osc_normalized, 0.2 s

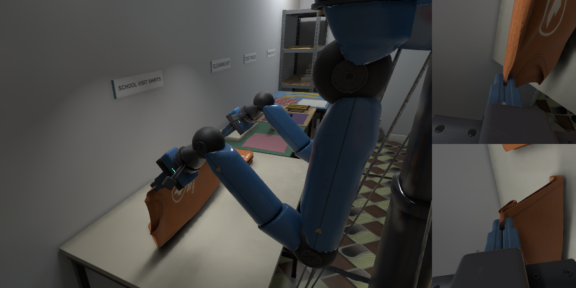R 516 -215 250, 75 1 -66, -66 1 -75, 5. L 514 217 249, 74 0 -67, -67 0 -74, 4. Base. Camera 79 704 619, 42 -83 -37, -90 -44 -3

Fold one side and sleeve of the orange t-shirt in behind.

[-0.057, 0.005, -0.050, -0.005, 0.011, 0.000, 0.85, -0.058, -0.005, -0.050, 0.000, 0.000, 0.000, 1.00, 0.000, 0.000, 0.000]
